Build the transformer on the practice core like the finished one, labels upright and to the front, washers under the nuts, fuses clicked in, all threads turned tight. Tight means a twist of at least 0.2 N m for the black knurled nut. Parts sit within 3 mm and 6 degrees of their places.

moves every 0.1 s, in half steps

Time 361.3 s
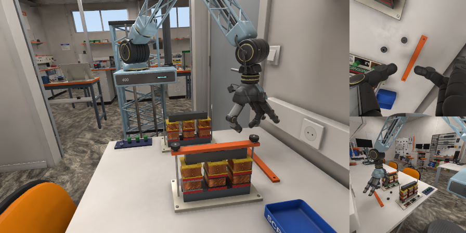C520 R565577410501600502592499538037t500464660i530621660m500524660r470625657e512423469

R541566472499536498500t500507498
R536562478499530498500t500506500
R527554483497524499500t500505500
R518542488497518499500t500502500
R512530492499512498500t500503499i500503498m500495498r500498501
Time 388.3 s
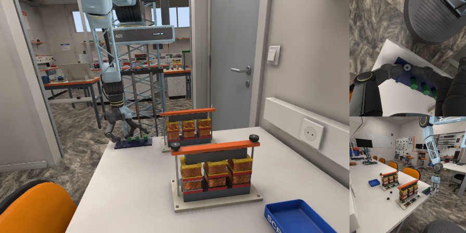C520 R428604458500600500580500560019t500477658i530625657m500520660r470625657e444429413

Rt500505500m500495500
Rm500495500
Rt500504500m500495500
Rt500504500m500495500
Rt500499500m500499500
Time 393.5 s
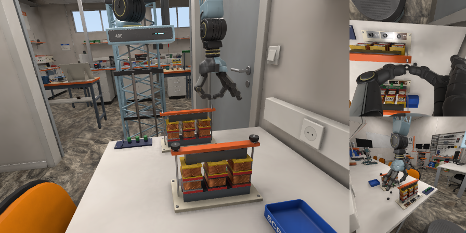C520 R538554447500600500599500512007t500482658i530611668m500512660r470610668e524374476

R501526502501500502500
R501520502
R501512502
R499508498
R498506497
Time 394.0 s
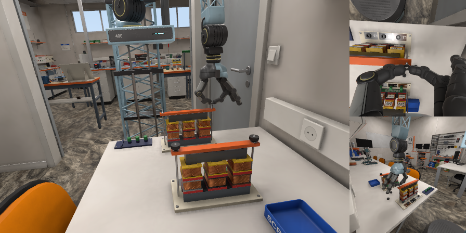C520 R539559447499600500599501512007t500482658i530611668m500512660r470610668e526378474

R499506498
R500508500
R500510500
R500514500
R500516500
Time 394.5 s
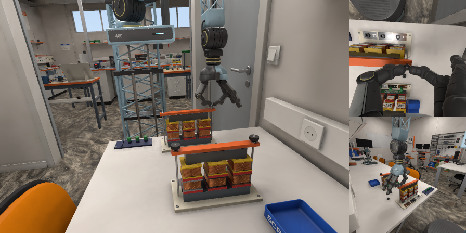C520 R539561447499600500599501512007t500482658i530611668m500512660r470610668e526380472

R498514501
R498510501
R500506500
R500502500
hold
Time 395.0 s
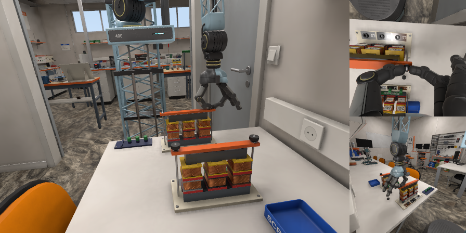C520 R539564447499600500599501512007t500482658i530611668m500512660r470610668e527382471

hold
hold
hold
R499498503
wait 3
R500500500m500499500
R500502500t500500501m500499500
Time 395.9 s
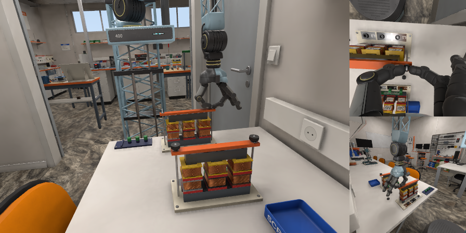C520 R539564447499600500599501512007t500482658i530611668m500512660r470610668e526382471

Rt500499500m500501500
hold
Rt500498500m500502500
Rt500498500m500502500
Rt500494500i500502498m500506500r500503498
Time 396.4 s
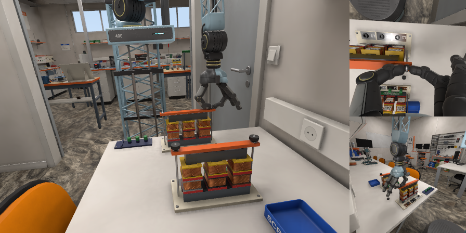C520 R539564447499600500599501512010t500481658i530611668m500514660r470610668e527382471

R498492501t500498500i500508494m500504500r500508494
R498476501t500496500i500511492m500506500r500510493
R508468487500488500500t500494500m500507500r500509493
R526476460502466499500t500495500i500507495r500507495
R540504438501444497500t500497500i500504497r500505496
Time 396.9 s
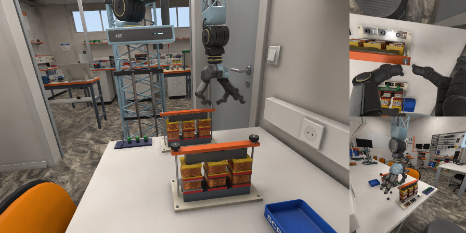C520 R541559444500600501597500523025t500475658i530622659m500522660r470621660e525379472

R544544431501424497500r500504497e498556448
R542576434502412496500i500501499e498584431
R538590442501408494500
R534596450501408494500
R527598457501412494500i500502498
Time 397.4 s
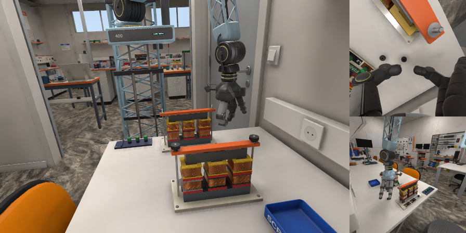C520 R551578428501600503552497585027t500474658i530623659m500524660r470625657e524400456

R522592465502428496500
R516572477501450497500
R508544487501472497500
R503518498i500503497
R499504498
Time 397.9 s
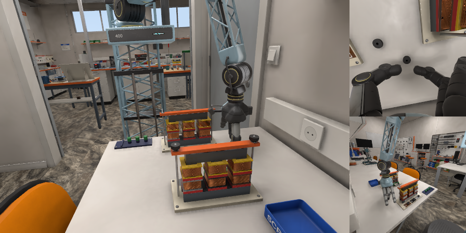C520 R555594422500600505514495599027t500474658i530623659m500524660r470625657e522417446

hold
hold
R498518501
R498536501
R499542503
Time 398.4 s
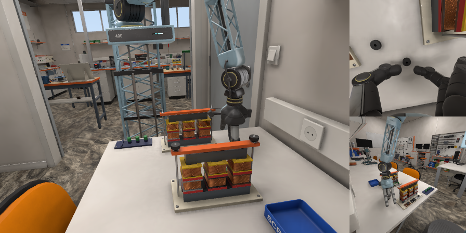C520 R555598422501600505514495599027t500474658i530622659m500524660r470625657e522421446

R501534502
R500526500
R500518500e508516504
R500510500
hold
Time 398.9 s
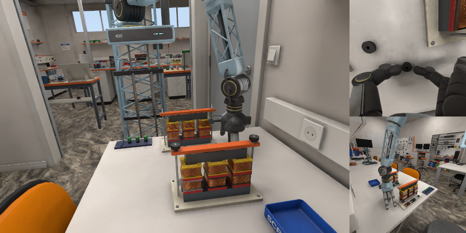C520 R555604422501600505514495599027t500474658i530622659m500524660r470625657e523427446

R499500498
hold
hold
hold
Rt500504500i500502498m500496500
Rt500507500m500493500
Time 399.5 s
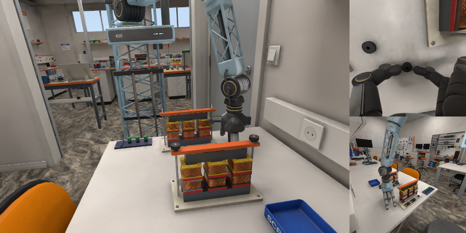C520 R555604422501600505514495599026t500474658i530622659m500523660r470625657e523427446

Rt500510500m500495500
Rt500504500i500503497m500495500
Rt500502500m500495500
Rt500498499i500503497m500496498r500499501
Rt500501498i500500499m500493496r500496503
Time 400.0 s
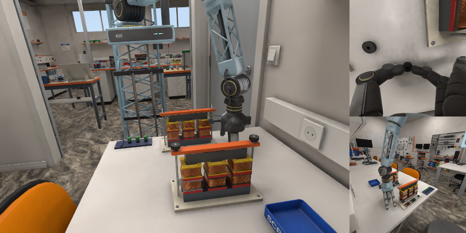C520 R555604422501600505514495599015t500479658i530621660m500518661r470625657e523427446

Rt500504496i500496503m500491494r500493506
R500492500t500505497i500493505r500493506
R500478500t500507497i500494504m500491496r500492506
R500454500i500496503r500492506
R497428502r500492506
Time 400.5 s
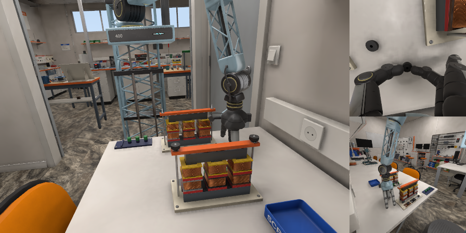C520 R555599422501600505514495599015t500479658i530607671m500517660r470614666e523422446

R495402506i500501499r500492505
R491384511r500492505
R485376517e480384531
R477376523m500490495r500493504
R468380532501496502500
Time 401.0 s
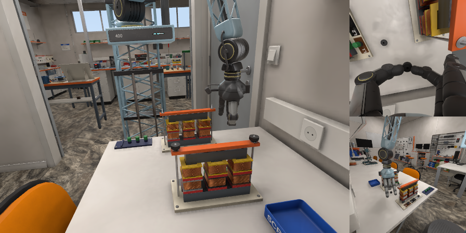C520 R552570426502600505514495599015t500479658i530603673m500517660r470604672e517394452

R457386540501494502500
R441396545501492502500i500505497r500496502
R426410551501490502500
R410430552501488502500
R394450551501486502500
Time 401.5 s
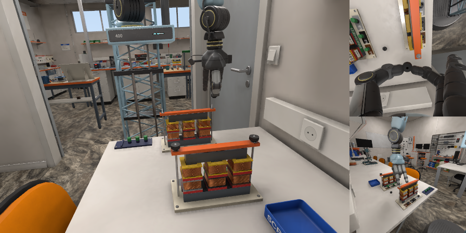C520 R535544438501600504507496600015t500479658i530607671m500517660r470598675e503367461

R384472543501486502500r500498501e440452505
R376490532501486502500e442470489
R374506519503488501500e439486474
R374516507503488501500e437500461
R379524494501488502500e438512453
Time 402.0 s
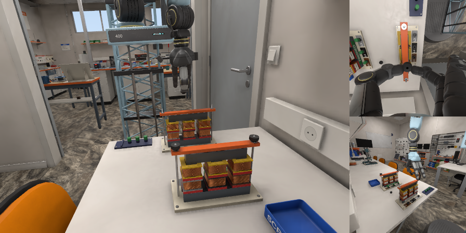C520 R503542445500600505494495600015t500479658i530608671m500517660r470597676e487359457

R388528482501490502500e440518449
R410530479500494500500e452524455
R437526483500496500500e469522466
R465518488e485516479
R487508495e497508492
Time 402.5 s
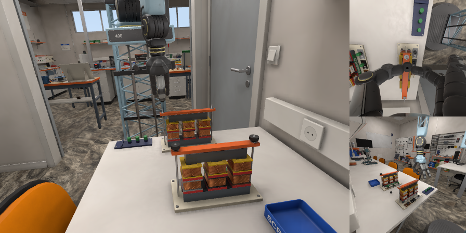C520 R482549441501600505488495599015t500479658i530608670m500517660r470597676e475365446

Re503502501
hold
hold
R501512502496500501500
R501526502494500502500
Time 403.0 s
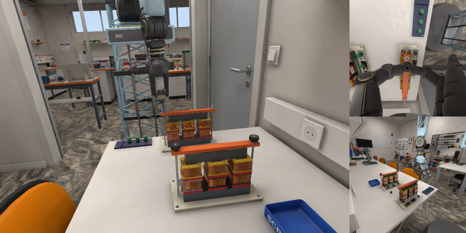C520 R482550441500600504488496599015t500479658i530608670m500517660r470597676e476366446

R501528502496500501500
R500524500
R498516501
R501510502
R504506502
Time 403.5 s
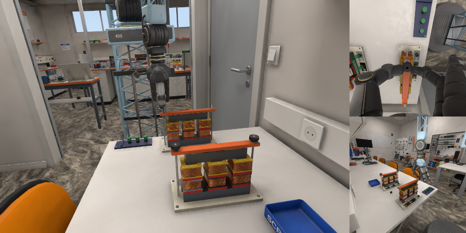C520 R482556441500600502488498599015t500479658i530608670m500517660r470597676e480371444

R503506501
R500508500
R498512501
R500514500
R500512500
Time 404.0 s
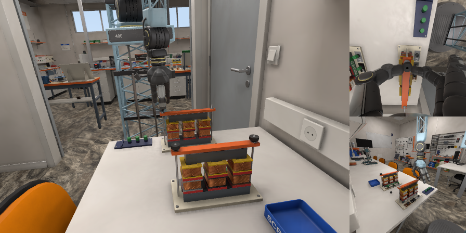C520 R482558441500600502488498599015t500479658i530608670m500517660r470597676e482373442

R500510500
R500508500
hold
hold
hold
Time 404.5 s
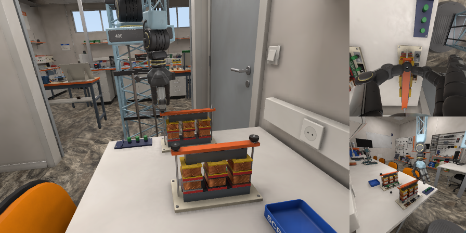C520 R482560441500600502488498599015t500479658i530608670m500517660r470597676e482375441

R500502500500518500500
R500502500500542500500
R500500500500576500500
R500502500500604500500
R500502500500616500500
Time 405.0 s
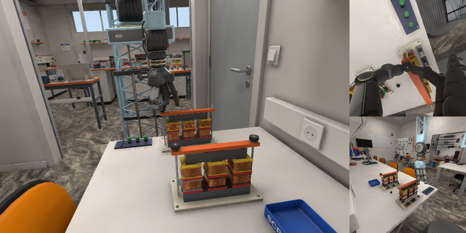C520 R482560441501600501548498588015t500479658i530608670m500517660r470597676e479375440

R500500500502618499500
R500500500502620499500
R499502498502618499500
R500502500502618499500
R500500500500618500500
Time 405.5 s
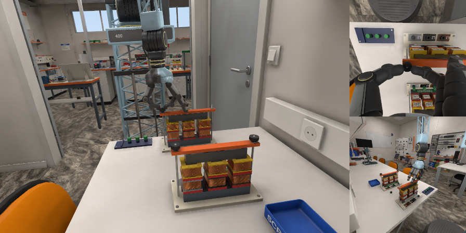C520 R483560441502600500600498497015t500479658i530608670m500517660r470597676e472375437

R500500500500616500500e450508481
R500500500502616499500
R497500499501616497500t500507496m500491496r500499500
R497500499501616497500
R498500501500614500500e413526473
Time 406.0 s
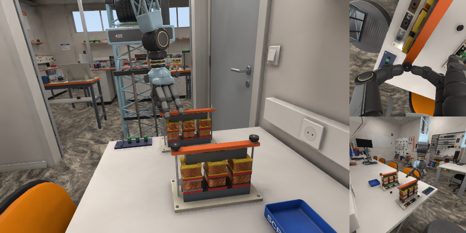C520 R482560441501600498544498410015t500479658i530608670m500517660r470596676e456378431

R498500501500612500500r500499500
R498500501501608497500
R498500501501604497500
R498500501502602499500e430534483
R498500501500598500500
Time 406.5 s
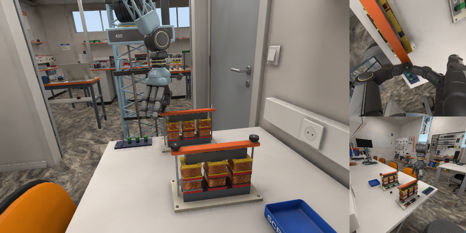C520 R482560441499600498449498414015t500479658i530608670m500517660r470594676e436386426

R498500501499596498500
R498500501499596498500e443534491
R498500501500594500500
R497500499500592500500e449532494
R498500501500592500500
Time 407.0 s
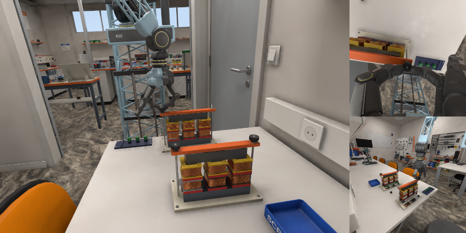C520 R482560441498600499401498484015t500479658i530608670m500517661r470595676e422395423

R498500501499590498500
R498500501499590498500e454530497
R500500500500590500500
R499500498502590499500
R499500498500590500500e456532499
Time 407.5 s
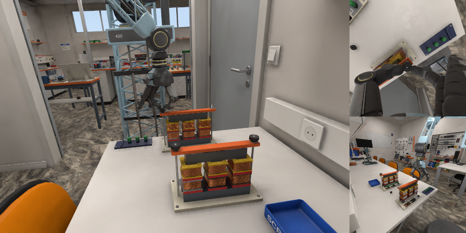C520 R482560441498600501422498562015t500478658i530608670m500517661r470595676e411403422

R497500499499590498500
R497500499499590498500
R497500499500588500500
R499500498500586500500e463532503
R497500499500586500500
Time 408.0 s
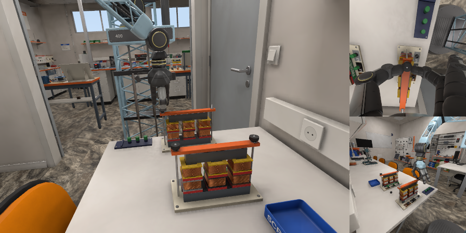C520 R483560441500600502492498600015t500478658i530608670m500517661r470595676e401411422

R497500499500588500500
R499500498500588500500e460536506
R499500498500586500500
R499500498500584500500
R498500501500558500500
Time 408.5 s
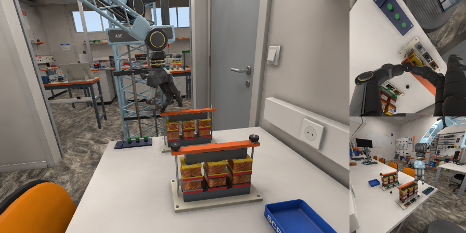C520 R483560441501600502565498576015t500479658i530608670m500518661r470595676e391421424

R498500501e488514504
R498500501500504500500
hold
Rt500505497m500492496
R498500501498496501500t500502499m500496499
